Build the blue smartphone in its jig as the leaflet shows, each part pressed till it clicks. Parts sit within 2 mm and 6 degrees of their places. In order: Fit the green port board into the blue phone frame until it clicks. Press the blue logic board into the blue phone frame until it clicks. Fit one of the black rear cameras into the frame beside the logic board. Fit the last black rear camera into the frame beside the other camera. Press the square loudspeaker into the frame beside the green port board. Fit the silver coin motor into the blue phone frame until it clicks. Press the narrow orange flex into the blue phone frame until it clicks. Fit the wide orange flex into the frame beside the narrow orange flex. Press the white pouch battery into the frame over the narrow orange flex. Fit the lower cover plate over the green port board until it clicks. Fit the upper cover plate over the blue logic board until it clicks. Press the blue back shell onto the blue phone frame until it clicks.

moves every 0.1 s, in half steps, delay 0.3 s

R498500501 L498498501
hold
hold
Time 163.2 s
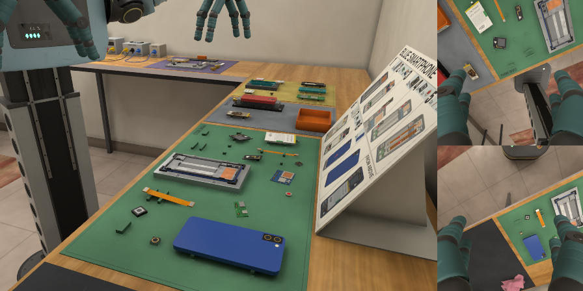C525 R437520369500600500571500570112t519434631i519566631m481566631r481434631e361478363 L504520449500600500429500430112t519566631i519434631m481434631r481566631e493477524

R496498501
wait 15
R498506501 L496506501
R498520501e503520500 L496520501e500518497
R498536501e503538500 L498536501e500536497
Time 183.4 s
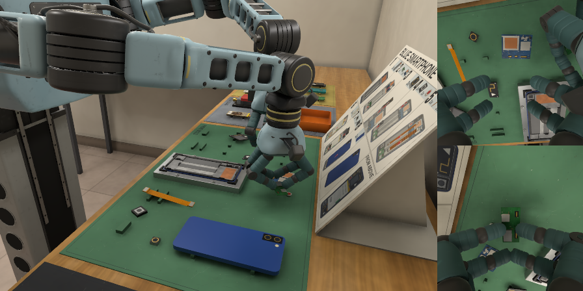C525 R530584381501600500401501488010t519488609i519514609m481507608r481494608e461517349 L528572406500600502454502411044t519530614i519470614m481470614r481530614e501498474

L502500513
L506498528e500492520
L513498548
L516498555
L517496532
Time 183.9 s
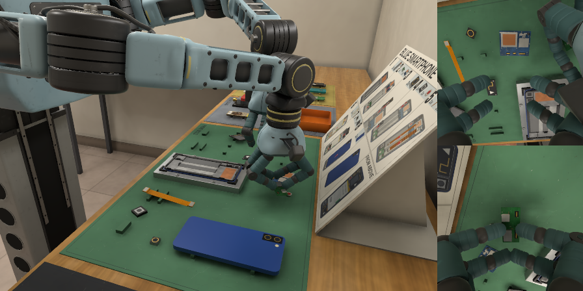C525 R530584381501600500401501488010t519488609i519514609m481507608r481494608e461517349 L527572406499600502454501411044t519530614i519470614m481470614r481530614e501498475

L518496497500500500500
L520504457
L525518436499500498500
L527532430
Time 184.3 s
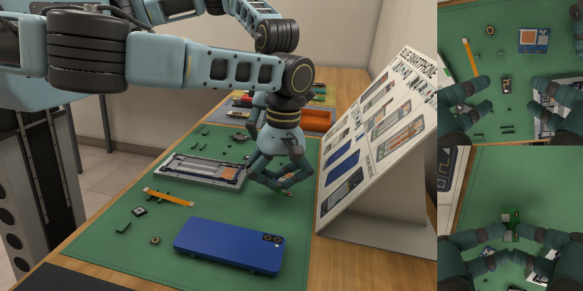C525 R530584381501600500401501488010t519488609i519514609m481507608r481494608e461517349 L529572414500600502454501411044t519530614i519470614m481470614r481530614e501496481

L525540436
L517538452
L509530468
R493492518496496498500
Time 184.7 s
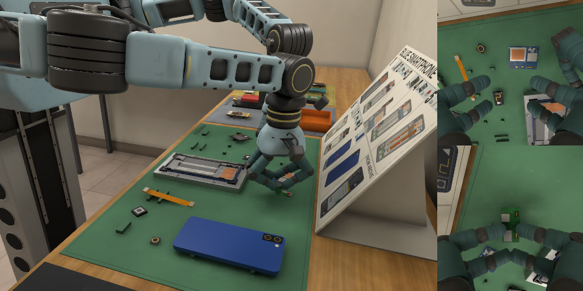C525 R530584381501600500401501488010t519488609i519514609m481507608r481494608e461517349 L535575405499600502454501411044t519530614i519470614m481470614r481530614e501501471

hold
L501506494
Lt500501501
hold
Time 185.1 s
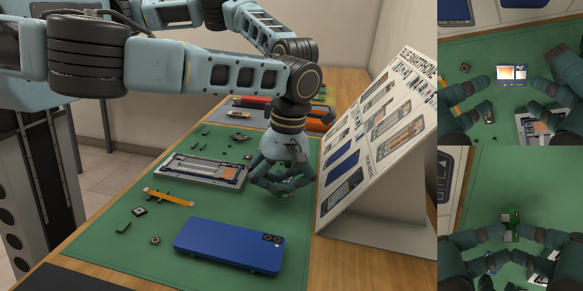C525 R530585379498600504400498491010t519488609i519514609m481507608r481494608e460518349 L537580400501600497452498412044t519530614i519470614m481470614r481530614e501505467

L500504497
L503500510
R495492516490490493500 L503492528514496505500
R490488517490472493500 L500482547514510505500
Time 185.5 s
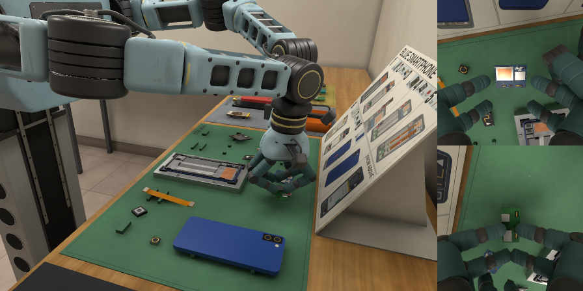C525 R530585379497600505400498491010t519488609i519514609m481507608r481494608e461518350 L537580399501600496452497412045t519531615i519470614m481470614r481530614e501505467

R481482514491450492500 L496474565514524505500t500499499
R467476512494424492500 L492470579511538504500
R452472516496406495500 L487470582508544507500
R436472521499396498500 L485474584504548505500
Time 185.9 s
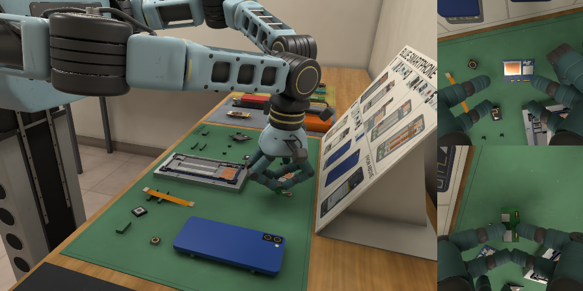C525 R529584381497600503402498482010t519488609i519514609m481507608r481494608e461517350 L537578405501600499448500415045t519531615i519470614m481470614r481530614e501504470

R424474525500394500500 L484478579501546502500
R415478526500394500500 L486484568500540500500e494484565
R412482529501394502500 L487488552498530501500
R409488528501394502500 L491492532498518501500
